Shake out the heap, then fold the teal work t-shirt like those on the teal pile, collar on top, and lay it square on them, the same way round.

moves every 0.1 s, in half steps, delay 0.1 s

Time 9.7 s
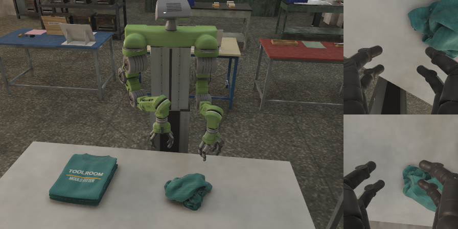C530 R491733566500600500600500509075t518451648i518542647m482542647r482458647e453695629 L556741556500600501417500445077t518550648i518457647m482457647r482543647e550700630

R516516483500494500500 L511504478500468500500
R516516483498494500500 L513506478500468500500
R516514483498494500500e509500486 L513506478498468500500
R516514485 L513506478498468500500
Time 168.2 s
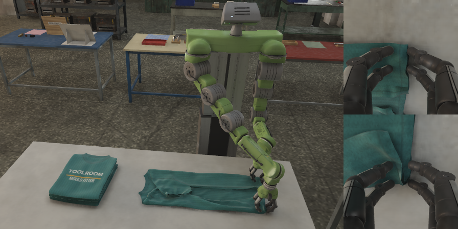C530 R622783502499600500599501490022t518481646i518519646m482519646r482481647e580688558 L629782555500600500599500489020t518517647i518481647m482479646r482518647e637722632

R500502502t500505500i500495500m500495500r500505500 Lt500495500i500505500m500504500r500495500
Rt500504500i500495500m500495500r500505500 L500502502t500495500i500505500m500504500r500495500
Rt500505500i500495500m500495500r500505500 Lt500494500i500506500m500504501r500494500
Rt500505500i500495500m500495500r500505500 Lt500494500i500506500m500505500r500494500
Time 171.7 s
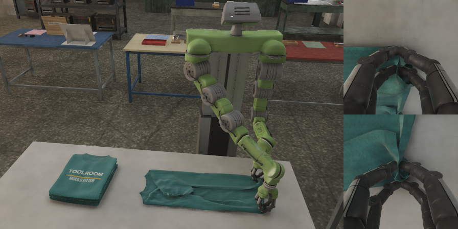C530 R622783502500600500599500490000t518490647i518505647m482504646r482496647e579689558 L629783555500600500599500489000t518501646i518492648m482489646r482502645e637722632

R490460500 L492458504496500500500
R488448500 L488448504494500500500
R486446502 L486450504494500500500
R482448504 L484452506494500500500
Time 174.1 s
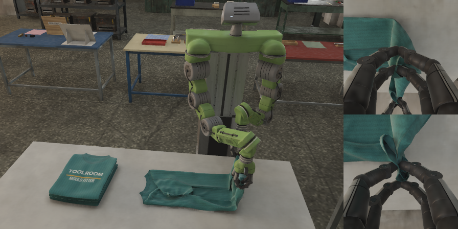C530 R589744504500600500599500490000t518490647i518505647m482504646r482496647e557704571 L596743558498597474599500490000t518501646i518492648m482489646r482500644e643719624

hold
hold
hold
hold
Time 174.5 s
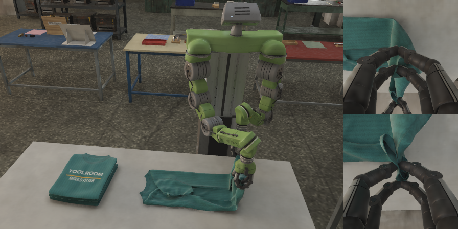C530 R589744504500600500599500490000t518490647i518505647m482504646r482496647e557704571 L596743558497597474599500490000t518501646i518492648m482489647r482500644e643719624

B500498500
B499492500
B498482500
R494498504 B497472500
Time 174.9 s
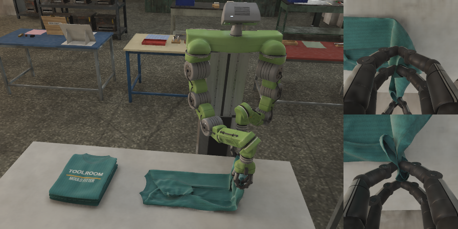C530 R588744504500600500599500490000t518490647i518505647m482504646r482496647e556704571 L595744558497597474599500490000t518501646i518492648m482489646r482500644e642719624

B496462500
B495454500
B495447501
B495442501
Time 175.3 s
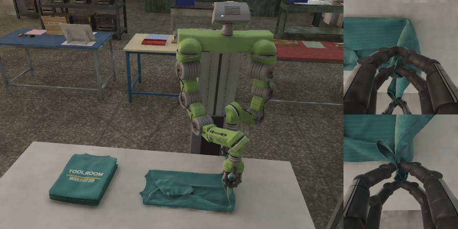C530 R573744505500600500599500490000t518490647i518505647m482504646r482496647e541704572 L580744559497597474599500490000t518501646i518492648m482489646r482500644e627719625

B494438500
B493436500
B493434500
B494435501
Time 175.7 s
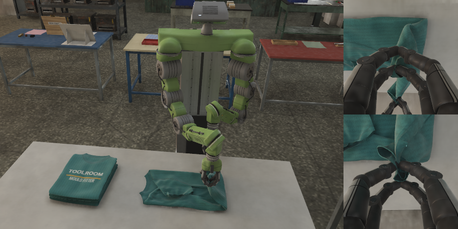C530 R547744507500600500599500490000t518490647i518505647m482504646r482496647e515704574 L554744561497597474599500490000t518501646i518492648m482489646r482500644e601719628

B494438500
B494442500
B494448500
B496456501
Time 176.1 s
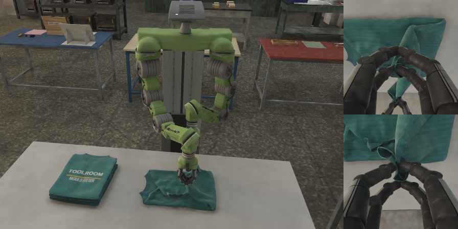C530 R520744510500600500599500490000t518490647i518505647m482504646r482496647e489704576 L527743564498597474599500490000t518501646i518492648m482489646r482500644e575719630

B497464500
B497473500
B498483500
hold
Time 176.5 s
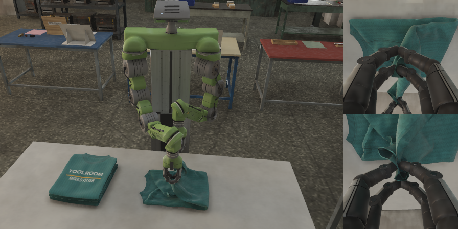C530 R504744511500600500599499490000t518490647i518505647m482504646r482496647e473704578 L511743565498597474599500490000t518501646i518492648m482489647r482500644e559719631

hold
L506500502
hold
hold
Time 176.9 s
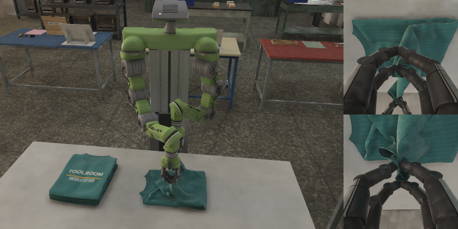C530 R503744511500600500599500490000t518490647i518505647m482504646r482496647e471704578 L510744565497597474599500490000t518501646i518492648m482489647r482499644e557719632

hold
hold
hold
hold
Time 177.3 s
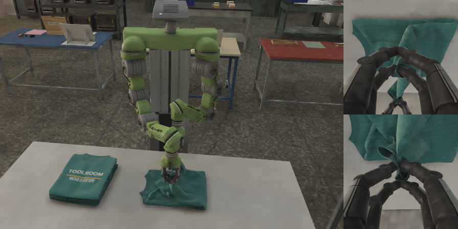C530 R503744511500600500599500490000t518490647i518505647m482504646r482496647e471704578 L510744565497597474599500490000t518501646i518492648m482489647r482499644e557719632

hold
hold
hold
hold
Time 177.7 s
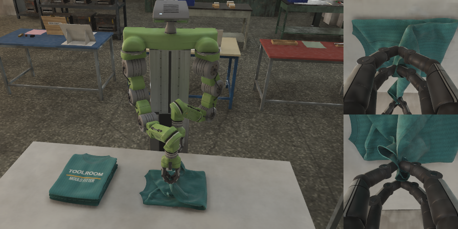C530 R503744511500600500599500490000t518490647i518505647m482504646r482496647e471704578 L510744565497597474599500490000t518501646i518492648m482489647r482499644e557719632

hold
hold
hold
hold
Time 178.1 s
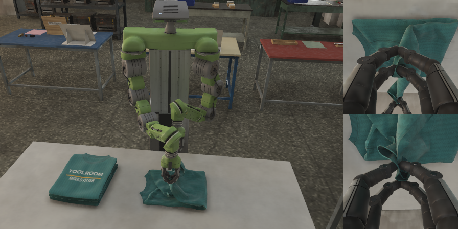C530 R503744511500600500599500490000t518490647i518505647m482504646r482496647e471704578 L510744565497597474599500490000t518501646i518492648m482489647r482499644e557719632

hold
hold
hold
hold
Lr500460465
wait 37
R486506504500500498500 L484508504500500502500
R472514503500500496500 L468516505500502504500
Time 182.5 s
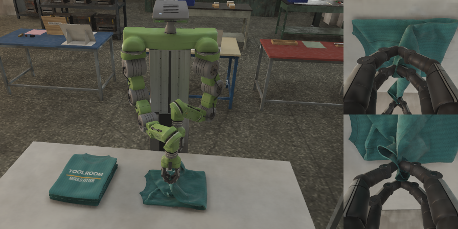C530 R503744511500600500599500490000t518490647i518505647m482504646r482496647e471704578 L510744565497597474599500490000t518501646i518492648m482488647r482499644e557719632

R464520503500500496500 L462520505500502506500
R466520503498500496500 L464520505500502506500
R466522505498500496500 L466522505502502506500
R468522505500500496500 L466522505502502506500
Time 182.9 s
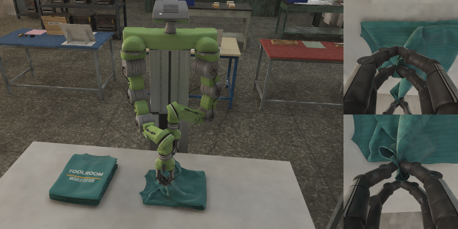C530 R496748512503600499599497490000t518490647i518505647m482504646r482496647e467707580 L502748566493596475599504489000t518501646i518492648m482488647r482499644e556721630

R470524503500500496500 L468524505500502506500
R472524503500500496500 L470524505500502506500
R472524503498502496500 L470524503500502508500
R472526503498502496500 L472526505500502508500
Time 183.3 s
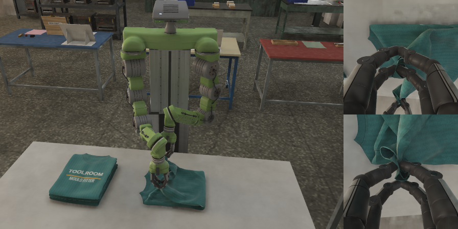C530 R490754512506600500599494490000t518490647i518505647m482504646r482496647e463710583 L495754567490596475599508488000t518501646i518492648m482488647r482499644e555723628

R472528503500500496500 L474528506500502506500
R474528506500500496500 L476528506500502506500
R476528504498500496500 L476528504500502506500
R478530504 L476528504500502506500
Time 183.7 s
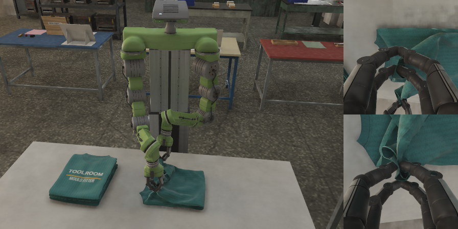C530 R484760512510600499599490489000t518490647i518505647m482504646r482496647e460713586 L489760567485596476598512486000t518501646i518492648m482488647r482499644e556724628

R478530504500500498500 L478532504502502506500
R478532506500500496500 L478532504502502508500
R478534504 L480534504500502508500
R478536504498500496500 L482534504500502506500
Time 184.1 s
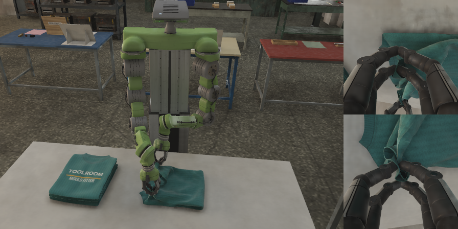C530 R480767513512599499599488489000t518490647i518505647m482504646r482496647e457715588 L484767567481595477598516485000t518501646i518492648m482488647r482499644e555724628

R480534504 L484536504500502506500
R482534504 L484534504500502506500
R490520502500500498500 L490522504
Lm500548462
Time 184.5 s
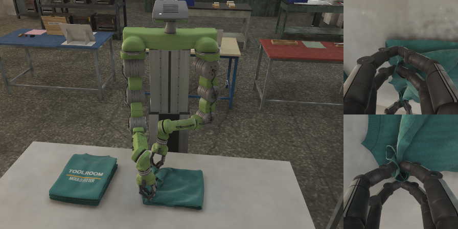C530 R476774513514599499598486489000t518490647i518505647m482504646r482496647e456717590 L481774568477595477597519484000t518501646i518492648m482488647r482499644e556725628

hold
hold
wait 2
R502500502 L502498502
hold
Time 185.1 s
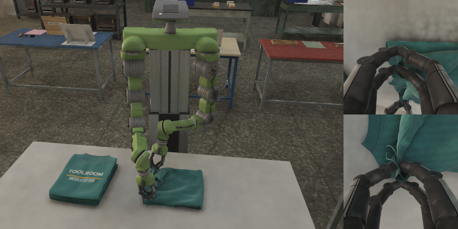C530 R476774513514599499598486489000t518490647i518505647m482504646r482496647e455717590 L481775568477595477597520484000t518501646i518492648m482488647r482499644e556725628

hold
R500498502
hold
hold
R500498502
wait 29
R500502500 L500502504
R498506500498500498500 L500506506
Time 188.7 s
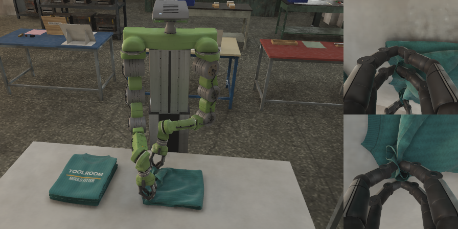C530 R476774513514599499598486489000t518490647i518505647m482504646r482496647e455717590 L481774568477595477597520484000t518501646i518492648m482488647r482499644e556725628

R498508500 L498508506
R496508500500500498500 L498508506500500498500
R498508498500500498500 L498508506
R498510498 L498508508
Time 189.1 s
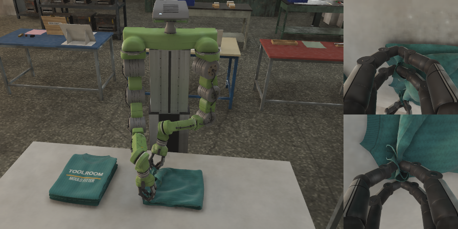C530 R475776513516599498598484489000t518490647i518505647m482504646r482496647e455718590 L481776569478595477597519484000t518501646i518492648m482488647r482499644e556725628

R498508500498500498500 L498506508
R498506500498500496500 L500506506
R498504500 L500504504
hold
